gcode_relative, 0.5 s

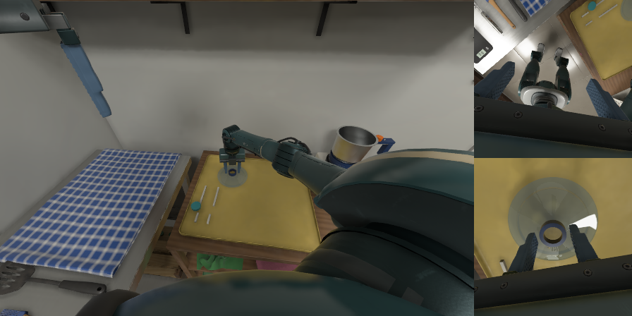R 582 -359 830, 0 0 -100, -53 -85 0, 49. L 351 33 1336, 0 0 -100, 0 -100 0, 110. Base. Head -35 42. Camera 98 -48 1427, 61 -43 -67, -57 -82 0

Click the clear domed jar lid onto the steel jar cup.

T1 G91 G1 X-0.7 Y0.4 Z-4.2 A0.0 B0.0 C0.0 S29.3
